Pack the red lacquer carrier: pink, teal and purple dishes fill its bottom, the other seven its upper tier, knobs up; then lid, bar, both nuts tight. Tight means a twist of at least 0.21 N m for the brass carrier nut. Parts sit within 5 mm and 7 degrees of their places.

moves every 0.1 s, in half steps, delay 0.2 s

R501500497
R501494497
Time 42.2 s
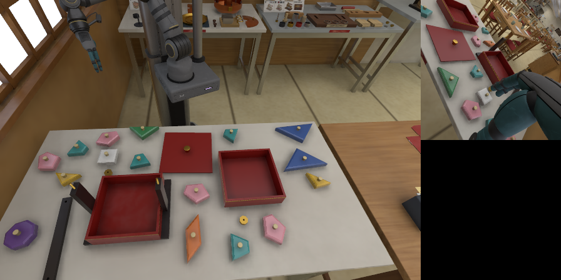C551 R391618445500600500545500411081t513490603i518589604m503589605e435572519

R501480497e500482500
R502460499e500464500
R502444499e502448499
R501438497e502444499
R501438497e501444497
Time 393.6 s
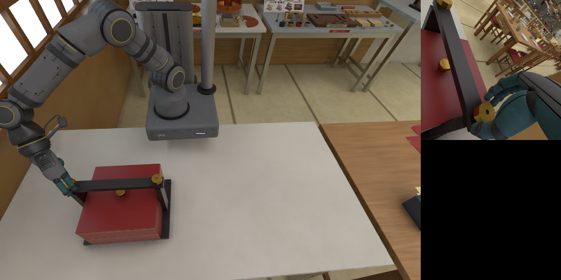C551 R408635320499600500576501435036t513515605i520564605m505564605e438562383

R496500502501414497500
R498500501
hold
hold
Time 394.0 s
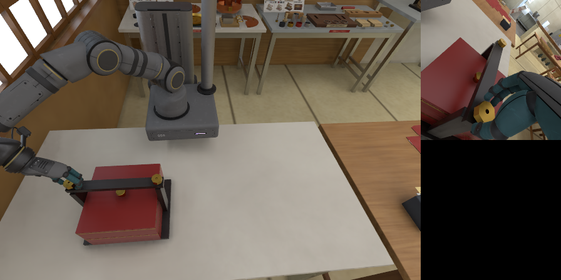C551 R408635320500600500600500492036t513515605i520564605m505564605e432572376

hold
Rt500503500i500499501m500498500
R500500500500502500500t500506500i500496501m500495500
R500500500500504500500i500495500m500495500
Rt500506500i500493500m500495500
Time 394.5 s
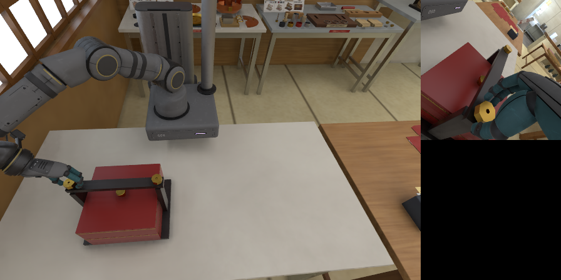C551 R408635320500600500600500498036t513515605i520564605m505564605e432573375

R502500499500506500500t500501500i500493500m500495500
R502498499500514500500i500494500m500495500
R502498499500552500500t500502499i500498499m500499499
R499500498500594500500t501510498i500496499m500498499
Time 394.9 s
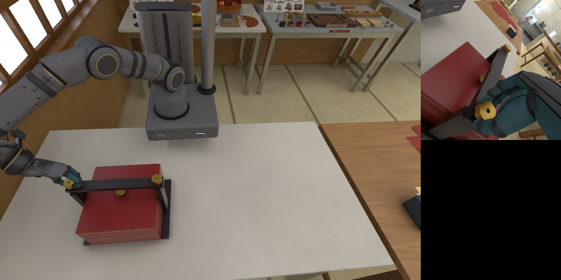C551 R408635320500600500600500496025t513519605i520556606m505557606e432572375

R499500498500626500500t501516496i499494498m500496498
R500498500500640500500t502519494i499491497m500493497
R500498500500644500500t502518495
R499498498500644500500
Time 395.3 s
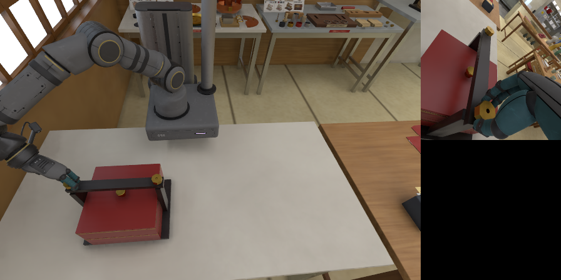C551 R408635320500600500585500447022t512521604i520555606m505556605e438561384

R499498498500644500500m500493498
R498498501500642500500i498492498
R498498501500626500500
R498498501499608503500
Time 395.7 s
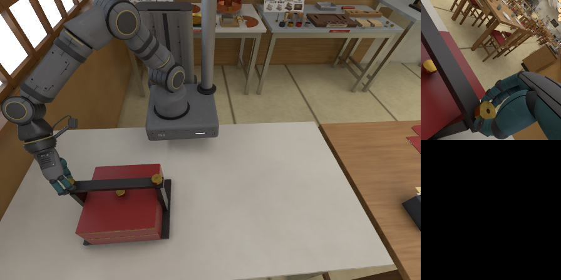C551 R408635320500600501529501404021t512521604i521554605m505556605e447553392

R498498501499594503500
R499500498499586503500
R499500498498584501500
R499500498500584500500e581514456
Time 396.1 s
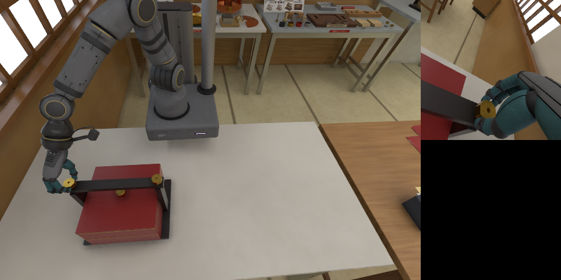C551 R408635320501600501457501410021t512523604i521556606m506557605e459548397

R497500499501590502500
R497498499502608504500
R497498499503626505500t503516496i498490497m499491497
R497496499503638505500
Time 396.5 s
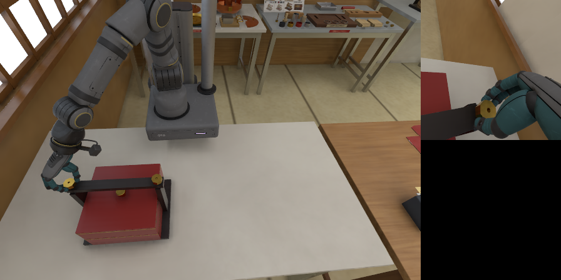C551 R408636320503600500424502436021t512523604i521556606m506557605e468550392

R497498499503644505500
R498498501504646503500
R500500500504646503500
R501500502503646501500t501518495m500494498
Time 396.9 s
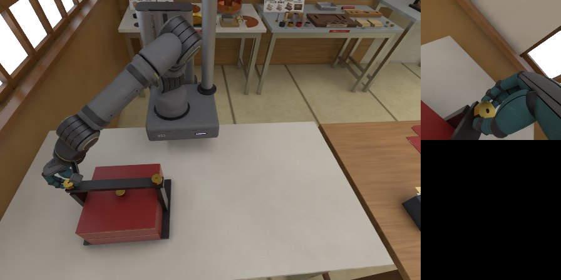C551 R408635320502600499400502504021t514521605i520555605m505555605e485564375

R501500502504632500500
R501500502504590500500
hold
hold
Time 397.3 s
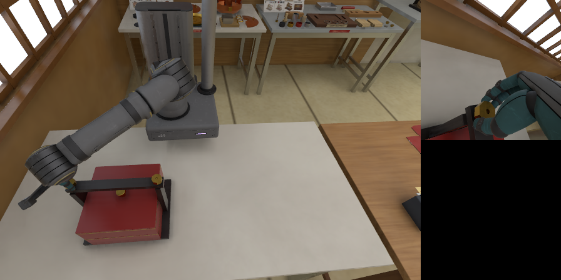C551 R408635320500600498435501576021t513521605i520555605m505556605e479580360

hold
hold
Rt502516496i498492498
R501500502500498500500t501507498i499497499m500497499
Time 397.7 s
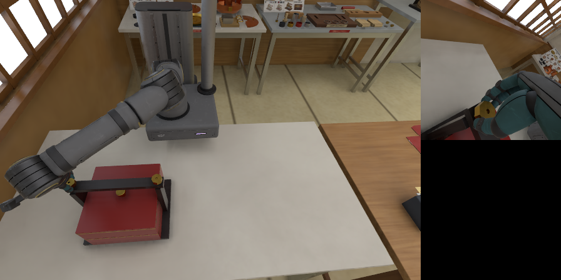C551 R408635320500600500452500587021t513521605i520555605m505556605e474583358

R501500502500496500500t500499500i500501500m500501500
R501500502500488500500
R500500500500450500500t500499500i500502500m500502500
R500498500500408500500t500499500i500502500m500503500
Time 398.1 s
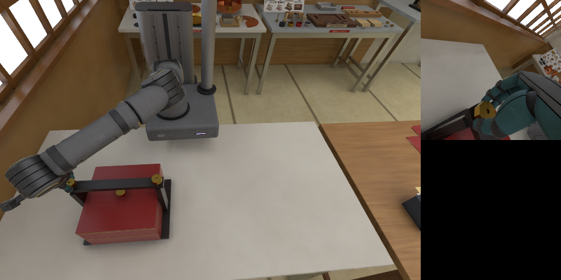C551 R408635320500600500451500587024t513520605i520556605m505557605e475583358

R500498500500374500500t499497500i500504500m500504500
R500498500501358502500t499494499i500507500m500506500
R500500500501354502500t499496499
R502500499501352502500
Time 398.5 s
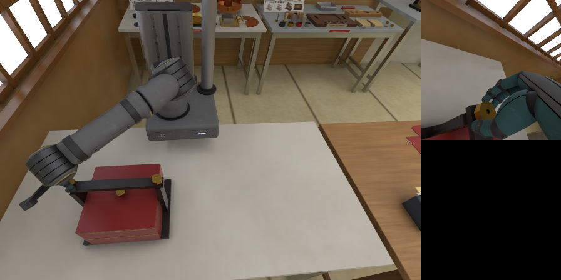C551 R407635320501600499415501553030t513517605i520559606m505560605e485572367

R503502501501352502500
R503504501500356500500t500501500
R502500499498372501500
R501496497496392502500m501500500
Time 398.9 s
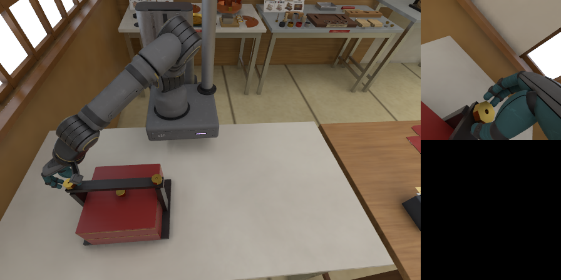C551 R408636320501600501404502472037t513514604i520564606m505564605e478555384

R500490496496406502500
R499490498496412502500
R497490499496412502500
R496490497496412502500
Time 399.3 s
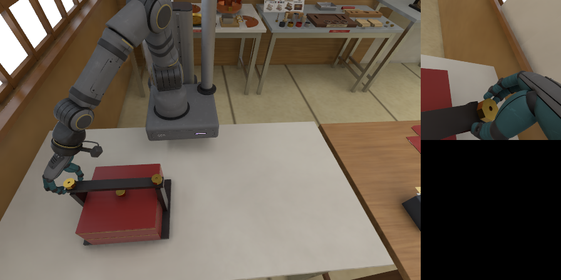C551 R408637320501600502438502422037t513515604i520564606m506564605e461549396

R498492496496404500500
R499494494497388499500
R499496494496370497500
R500496496496360497500e427546442
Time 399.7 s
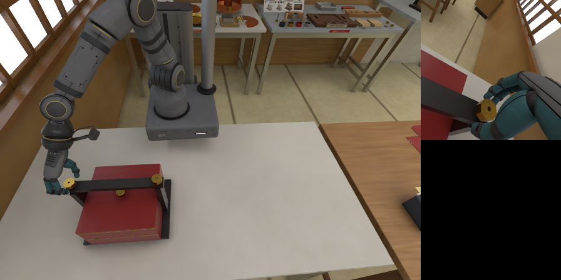C551 R408636320500600502485502401037t513515604i520564606m506564605e452550397

R499498498496354497500
R498498501498354496500
R499500503499354498500
R499500503501354497500
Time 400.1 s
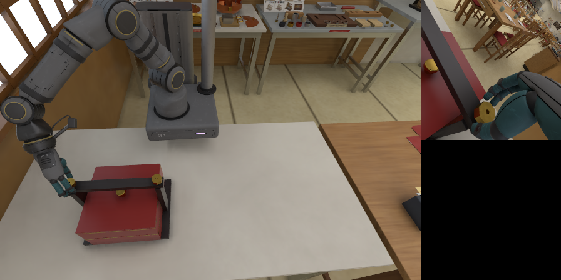C551 R408635320499600500559501419037t513515604i520564606m506564605e440558387

R499502503502368499500
R498502501502410499500
R498500501
hold
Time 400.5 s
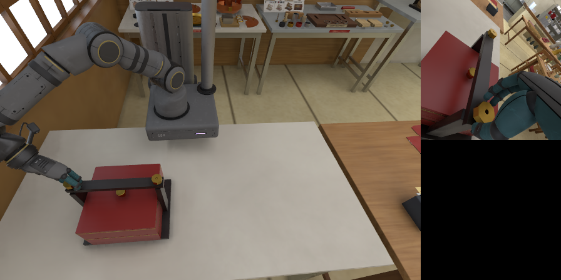C551 R408635320500600500599500486037t513515604i520564606m506564605e432571377

R500498500500496500500
hold
R500500500t500501500i500498500m500499500
Rt500505500i500494500m500495500
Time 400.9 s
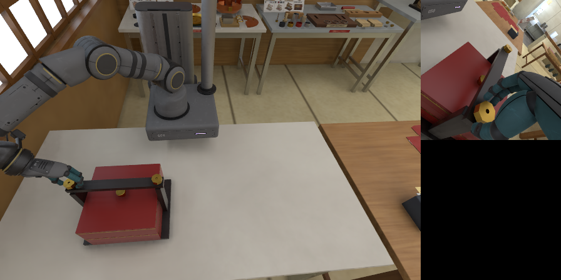C551 R408635320500600500600500498037t513515604i520564606m506564605e431573375

R500500500500502500500
R500500500500504500500i500494500m500495500
Rt500503500i500494500m500495500
R502500499500506500500t500498500i500494500m500495500
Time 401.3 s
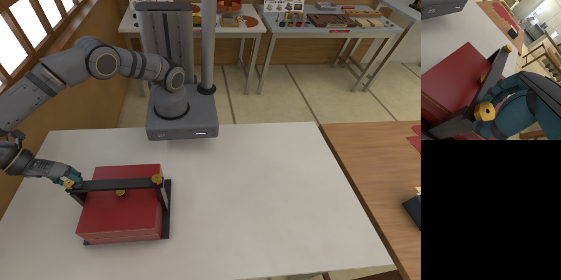C551 R408635320500600500600500498028t513519604i520559606m506560605e431573375

R502500499500508500500i500499500m500497500
R500500500500538500500t500505499i499497499m499498499
R499500498500582500500t501513497i499495498m499497498
R499498498500618500500t501517496i498492497m499493497
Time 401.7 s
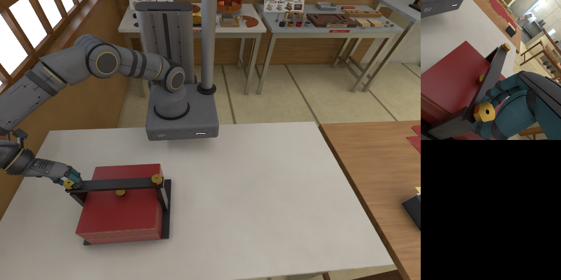C551 R408635320500600500600500494026t513517604i521555606m506556606e431572376

R500498500500636500500i499491497
R500498500500642500500
R499498498500644500500
R497498499500646500500
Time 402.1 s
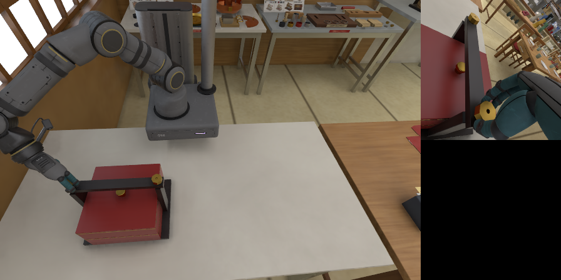C551 R408636320500600500576500436022t512520604i520554605m505555605e436562384

R498498501498646501500t503516496
R496498502498632501500
R496498502498612501500
R498498501498594501500
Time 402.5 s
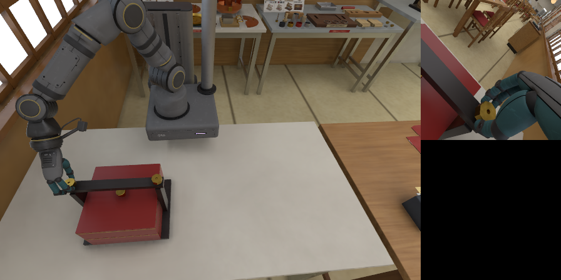C551 R408636320500600501495501400022t512521604i521554605m505556605e452550396

R498498501498586501500t502513497m500492497
R500500500500582500500
R499500498501582502500
R499500498501582502500e582516450
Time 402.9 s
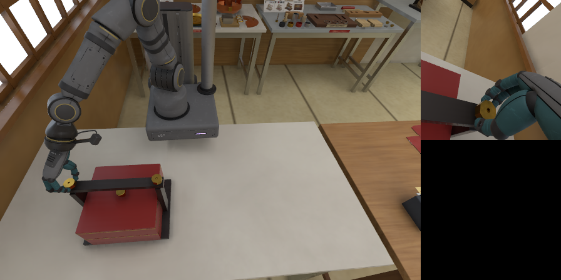C551 R408636320501600500445501416021t512522604i521555605m505556605e460548397

R497500499502596504500
R498498501502616504500
R498496501503634505500
R498496501503642505500
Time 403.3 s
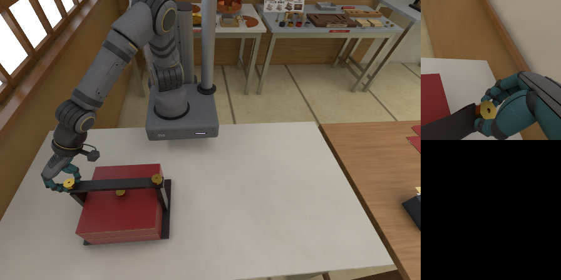C551 R408636320503600499410502456021t513521604i521555605m505556605e474552387

R498498501503646505500
R500498500504646503500
R501500502503646501500
R501500502503644501500
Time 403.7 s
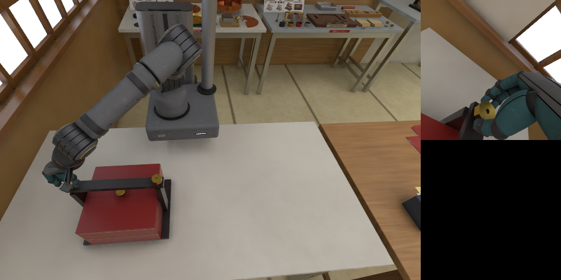C551 R407635320501600499403501525022t513520604i521554605m505555605e484564374

R502500504503612501500
hold
R501500502502528499500t502515496i497492498
Rt502513497i498493498m500494498
